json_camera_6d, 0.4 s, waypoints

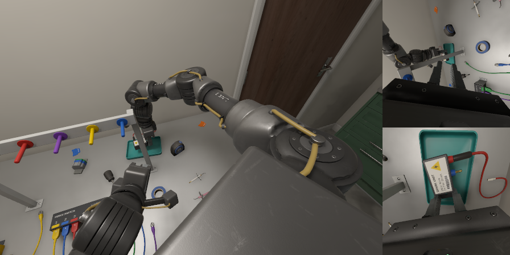R -218 70 806, -4 72 69, -43 -64 64, 28. L -131 130 443, -5 -12 99, -22 97 11, 22. Base. Head -46 46. Camera 1534, 0 -70 -72
{"right": {"position": [-0.218, 0.070, 0.806], "rotation": [-0.901, 0.276, -0.334, -0.432, -0.638, 0.638], "gripper": 0.028}, "left": {"position": [-0.131, 0.130, 0.443], "rotation": [0.974, 0.215, 0.071, -0.222, 0.969, 0.110], "gripper": 0.022}, "base": [0.000, 0.000, 0.000], "head": [-0.798, 0.798]}

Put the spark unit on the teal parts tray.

{"right": {"position": [-0.219, 0.094, 0.830], "rotation": [-0.901, 0.275, -0.336, -0.432, -0.643, 0.632], "gripper": 0.000}, "left": {"position": [-0.131, 0.130, 0.443], "rotation": [0.974, 0.215, 0.072, -0.222, 0.969, 0.110], "gripper": 0.022}, "base": [0.000, 0.000, 0.000], "head": [-0.797, 0.798]}
